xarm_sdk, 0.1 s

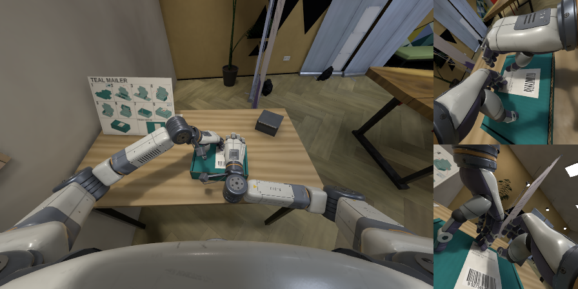R 507 -55 908, 74 -5 -67, 67 -4 74, 30, tips 15 24 124, 21 69 125, 3 70 125, -12 70 122, -27 72 109. L 493 15 869, -2 -7 -100, -57 82 -5, 72, tips 16 -3 125, 21 -89 125, 4 -90 125, -13 -90 122, -28 -91 108. Base. Head 0 52. Camera 122 0 1400, 62 0 -79, 0 -100 0
right.set_servo_cartesian([506.6, -54.7, 908.2, 132.1, 0.2, 86.2])
right.set_gripper_position(267)
right.move_thumb(14.9, 24.0, 124.2)
right.move_index(21.5, 68.9, 125.4)
right.move_middle(3.4, 69.6, 124.8)
right.move_ring(-12.2, 69.6, 121.7)
right.move_little(-27.1, 72.0, 108.9)
left.set_servo_cartesian([492.7, 15.1, 869.1, -177.4, -3.4, -145.4])
left.set_gripper_position(635)
left.move_thumb(15.7, -2.8, 124.7)
left.move_index(21.1, -89.0, 125.3)
left.move_middle(3.9, -90.0, 125.3)
left.move_ring(-12.6, -90.0, 121.8)
left.move_little(-28.1, -91.2, 108.5)
base.move(0.0, 0.0, 0.0)
head.move(0.0, 52.0)

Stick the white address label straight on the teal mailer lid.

right.set_servo_cartesian([527.5, -57.7, 886.2, 132.2, 0.2, 86.2])
right.set_gripper_position(269)
right.move_thumb(14.8, 23.5, 124.6)
right.move_index(21.4, 69.0, 125.4)
right.move_middle(3.4, 69.6, 124.7)
right.move_ring(-12.1, 69.6, 121.7)
left.set_servo_cartesian([492.2, 18.1, 854.5, -178.2, -4.0, -145.4])
left.set_gripper_position(496)
left.move_thumb(13.9, -13.6, 125.3)
left.move_index(21.1, -89.1, 125.3)
left.move_middle(3.9, -80.5, 125.2)
left.move_ring(-12.6, -90.2, 121.8)
left.move_little(-28.0, -91.2, 108.5)
